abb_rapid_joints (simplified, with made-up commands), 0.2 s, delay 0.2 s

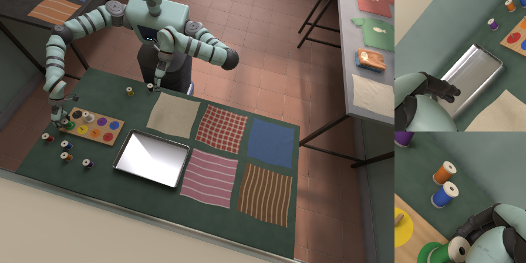R joints 101 57 -84 63 -120 60 -155, 755 -272 836, 0 1 -100, 100 -8 0, 24, tips 13 20 105, 18 56 105, 4 56 106. L joints 106 75 -50 128 122 -120 117, 486 161 1013, 0 0 -100, -100 0 0, 81, tips 13 10 103, 18 -89 104, 3 -89 105. Torso joints 118. Base. Camera 1029 430 1754, -42 -4 -91, -26 96 8
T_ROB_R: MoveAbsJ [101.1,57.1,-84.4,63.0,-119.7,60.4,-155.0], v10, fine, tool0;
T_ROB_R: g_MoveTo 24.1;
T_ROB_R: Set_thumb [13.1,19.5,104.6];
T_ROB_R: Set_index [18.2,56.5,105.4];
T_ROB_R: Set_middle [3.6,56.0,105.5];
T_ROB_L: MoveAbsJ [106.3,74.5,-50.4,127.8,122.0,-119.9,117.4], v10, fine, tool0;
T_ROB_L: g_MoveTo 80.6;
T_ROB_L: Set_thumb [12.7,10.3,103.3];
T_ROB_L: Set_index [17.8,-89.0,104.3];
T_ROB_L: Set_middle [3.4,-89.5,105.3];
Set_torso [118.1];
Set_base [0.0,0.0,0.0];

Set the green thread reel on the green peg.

T_ROB_R: MoveAbsJ [100.2,56.5,-84.4,62.5,-119.9,59.3,-154.5], v20, fine, tool0;
T_ROB_R: g_MoveTo 9.2;
T_ROB_R: Set_thumb [14.7,36.8,100.4];
T_ROB_R: Set_index [17.4,45.2,102.3];
T_ROB_R: Set_middle [3.6,50.3,103.1];
T_ROB_L: MoveAbsJ [106.2,74.4,-50.5,127.7,121.9,-119.9,117.3], v10, fine, tool0;
